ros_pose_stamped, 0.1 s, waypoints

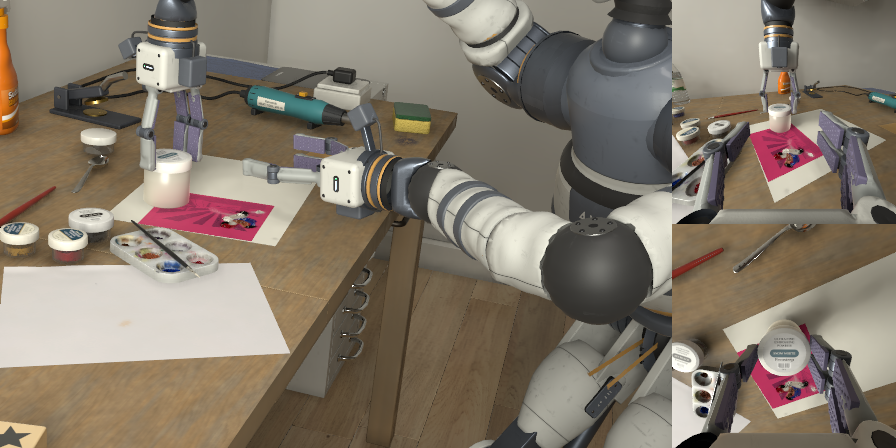R 481 -390 71, 0 0 -100, -89 -45 0, 63. L 399 -228 107, 40 -91 -11, -92 -40 1, 85. Camera 919 773 478, -48 -79 -37, -87 49 10
right_pose: {position: {x: 0.4814, y: -0.3898, z: 0.0711}, orientation: {x: 0.852, y: -0.523, z: 0.001, w: 0.001}}
right_gripper: {position: 0.0630}
left_pose: {position: {x: 0.3988, y: -0.2284, z: 0.1071}, orientation: {x: 0.624, y: -0.406, z: 0.557, w: 0.368}}
left_gripper: {position: 0.0845}

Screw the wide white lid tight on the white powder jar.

right_pose: {position: {x: 0.4815, y: -0.3897, z: 0.0621}, orientation: {x: 0.841, y: -0.541, z: 0.001, w: 0.001}}
right_gripper: {position: 0.0532}
left_pose: {position: {x: 0.3988, y: -0.2281, z: 0.1068}, orientation: {x: 0.624, y: -0.406, z: 0.557, w: 0.368}}
